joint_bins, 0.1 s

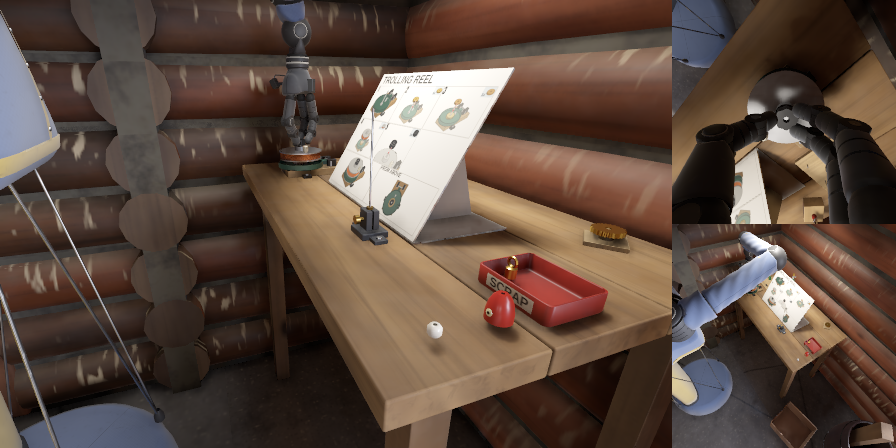R joints 104 0 -105 90 -75 14 139, 710 208 943, -1 0 -100, 76 65 -1, 17, tips 0 -20 175, 15 20 177, -15 19 177. Torso joints 667. Base. Camera 404 -792 1083, 36 86 -36, 92 -38 0

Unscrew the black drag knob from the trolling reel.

132 127 123 129 133 132 92 3 128 128 128 128 128 128 128 128 128 128 128 128 128
